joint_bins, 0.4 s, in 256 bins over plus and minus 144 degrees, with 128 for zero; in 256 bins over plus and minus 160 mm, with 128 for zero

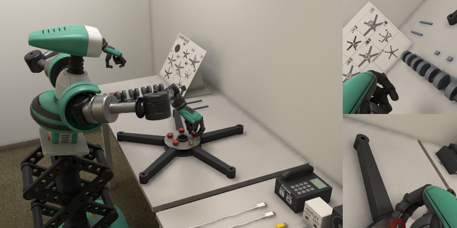R joints 118 43 -113 111 61 -87 118, 547 -180 62, 2 4 -100, 70 -71 -1, 21, tips 13 29 124, 24 63 125, 6 66 125, -11 43 56, -22 42 51. L joints 111 123 -80 124 104 -69 -14, 356 462 183, 1 1 -100, -97 26 -1, 21, tips 17 -22 107, 17 -72 108, 7 -44 75, -9 -40 66, -22 -39 60. Torso joints 167. Base. Camera -85 -1573 954, 31 83 -46, 93 -37 -3

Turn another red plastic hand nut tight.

126 115 128 108 149 114 159 14 129 127 128 128 128 128 128 128 128 128 128 128 128 128 128 128 128 128 128 128 128 128 56 128 128 128 128 128 128 128 128 128 128 128 128 128 128 128 126 128 128 128
